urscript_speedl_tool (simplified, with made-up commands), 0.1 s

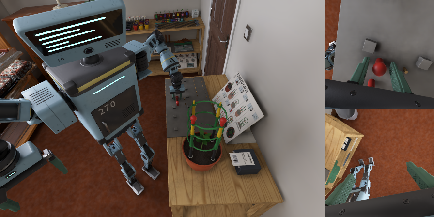R -347 415 152, 2 100 -2, -70 0 -72, 110. L 39 943 1016, 0 100 -1, 99 0 10, 43. Base. Camera 973, -6 72 69, 100 9 0

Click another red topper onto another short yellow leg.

right: speedl(in_tool([0.000, 0.000, 0.000, 0.00, 0.00, 0.00]), a=5)
right: rq_move(0)
left: speedl(in_tool([0.000, 0.000, 0.000, 0.00, 0.00, 0.00]), a=5)
left: rq_move(206)
set_base([0.000, 0.000, 0.00])
